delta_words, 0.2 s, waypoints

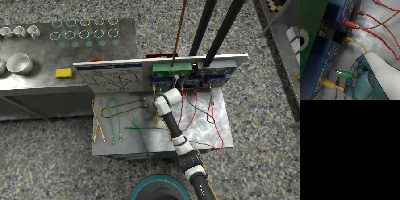R 51 990 413, -67 64 38, 71 71 5, 3, tips 17 33 106, 18 58 108, 6 46 62, -10 44 56, -22 42 50. Base. Camera 2003, -1 93 36, 100 1 0

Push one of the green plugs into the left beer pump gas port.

R right 1 away 6 cw 3 close 3t502511496i502488493m500500500r500500500l500500501 B500500500
